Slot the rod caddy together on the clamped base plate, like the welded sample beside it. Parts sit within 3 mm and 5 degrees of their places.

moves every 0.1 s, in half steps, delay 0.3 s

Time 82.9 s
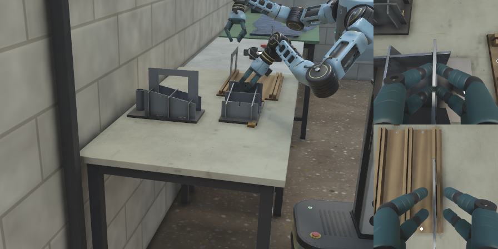C521 R559605820488588454403500525021t519481631i519519631m481519631r481481631e637583835 L557634706442581511524504597000t518505630i519492630m481492629r481506628e614606630

Lt500505500i500495500m500495500r500505500
Lt500512500i500491500m500489500r500511501
L502498499t500511501m500491501r500512502
Lt500507501i500495501m500495501r500507502
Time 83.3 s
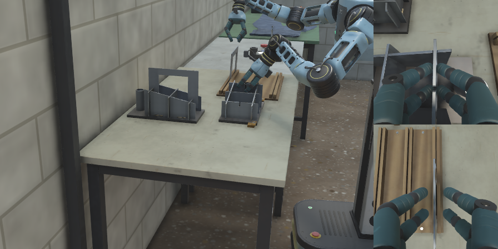C521 R559605820488588454403500525021t519481631i519519631m481519631r481481631e637583835 L557634706442581511524504597003t518508630i519489630m481490630r481509629e614607629

R503502497t500503500i500497500m500497500r500503500 L502492499
R506524498t500505498i500493498m500494498r500507498 L502468499m500500501
R507546496502500499500t500502500i500497500m500498500r500502500 L503436497500504500500e478480502
R507562496t500505498i500492497m500492497r500509497 L503412495501514502500e478468492
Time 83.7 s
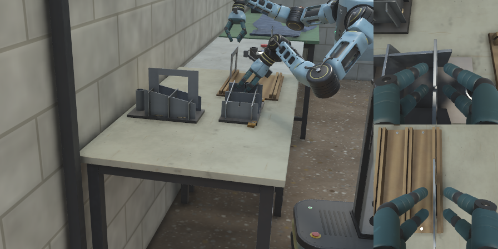C521 R559605820488588454403500525021t519481631i519519631m481519631r481481631e637583835 L557634706442581511524504597021t518519631i519481631m481481630r481519630e614607629

R506562498t500502501i500498501m500498501r500503501 L501404489503526503500e484458474
R503552497t500503501i500497501r500503501 L499408480504536505500
R503538497t500502501m500499502r500502501 L499414470504540505500
R503522497t500504501i500497501m500498501r500504501 L498424460504544505500
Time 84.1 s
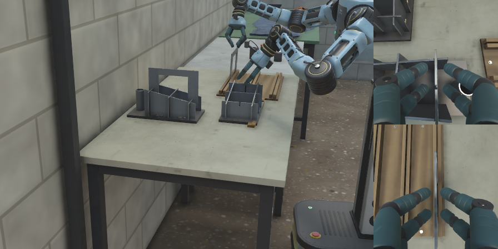C521 R560613820489588455403501525010t519486630i519513630m481513629r481487630e639586835 L557623706442580514529504596022t518519631i519481631m481481631r481519631e612604629

R503510497t500505500i500496500m500496500r500504500 L496432451505544506500
R502502499t500505500i500495500m500495500r500505500 L498444444505544506500
R502500499t500505500i500495500m500495500r500505500 L497452440507544505500
Rt500505498i500493497m500494498r500507497 L497464433507544505500
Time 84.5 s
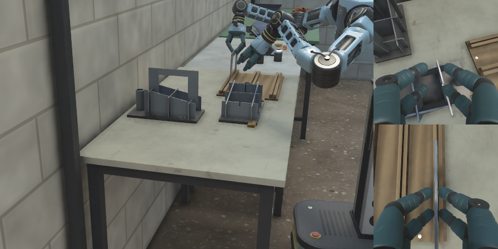C521 R560620820489588455403501525005t519490631i519511631m481512631r481491631e640589835 L557608701446578531552503585022t518519631i519481631m481481631r481519631e613595620

Rt500514492i500479488m500480489r500521488 L494472430507544505500
Rt500523485i500467476m500467477r500532476 L494482427507544505500
Rt500525483i500464472m500464473r500535472 L494490427507544502500
Rt500524484 L496494426507544502500
